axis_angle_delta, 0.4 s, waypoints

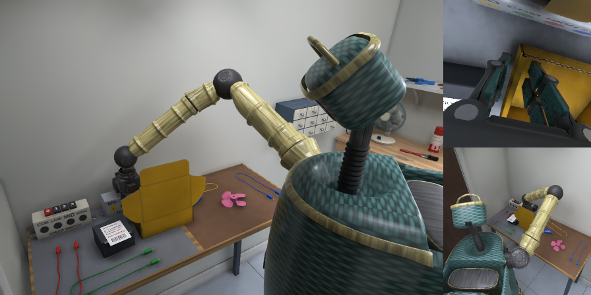R 804 -243 79, 1 0 -100, -63 -77 -1, 30. Base. Camera 142 582 820, 28 -86 -42, -94 -33 3

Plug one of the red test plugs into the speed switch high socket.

position: -0.1 0.1 -0.3; rotation: -0.10 -0.99 -0.03 0.1; gripper: 0.9
base: 0.0 0.0 0.0
